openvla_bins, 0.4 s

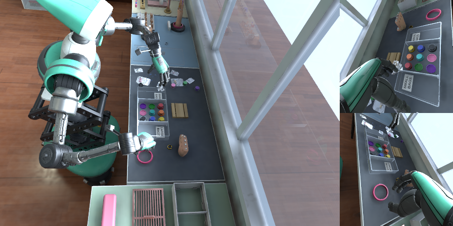R -125 154 1027, -15 61 78, 58 -58 57, 30, tips 16 24 124, 23 69 125, 6 70 125, -10 40 66, -21 39 60. L -76 -186 1317, -24 53 81, -68 -69 25, 92, tips 15 12 123, 21 -90 126, 4 -99 126, -13 -91 122, -31 -95 107. Base. Camera 1827, 14 -61 -78

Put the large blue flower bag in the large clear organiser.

128 128 128 128 128 128 81 128 128 128 128 128 128 128 128 128 128 128 128 128 128 128 125 182 96 136 116 124 243 128 128 128 128 128 128 128 128 128 128 128 128 128 128 128 128 128 128
